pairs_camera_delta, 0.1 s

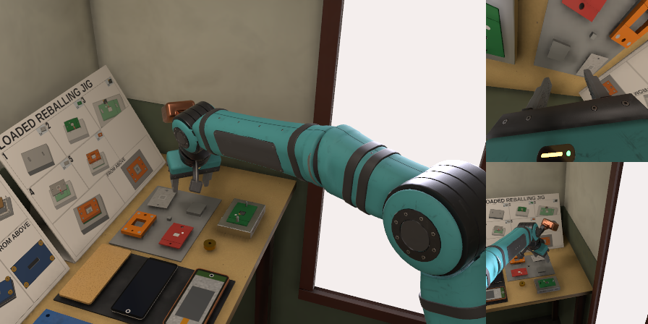R -123 50 1278, -15 54 83, -94 17 -28, 63. Camera 800, 1 -85 -53

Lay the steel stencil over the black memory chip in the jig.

position x=-45 y=-6 z=+19 rotation rx=+0.3 ry=+16.9 rz=+10.6
